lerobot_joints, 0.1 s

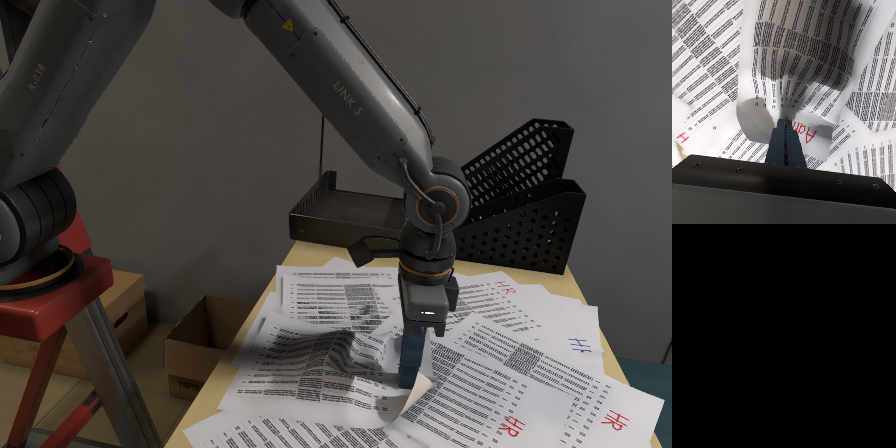R joints -4 28 107 0 45 -5, 645 36 764, 0 0 -100, -14 99 0, 2. Torso joints 474. Camera 621 -510 1225, -15 90 -40, 98 19 6
{"j1.pos": -3.6, "j2.pos": 27.9, "j3.pos": 107.3, "j4.pos": 0.2, "j5.pos": 44.6, "j6.pos": -4.7, "grip.pos": 1, "t1.pos": 474.4}

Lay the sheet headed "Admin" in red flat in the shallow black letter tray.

{"j1.pos": -3.6, "j2.pos": 28.3, "j3.pos": 107.2, "j4.pos": 0.2, "j5.pos": 44.3, "j6.pos": -4.8, "grip.pos": 3, "t1.pos": 474.2}
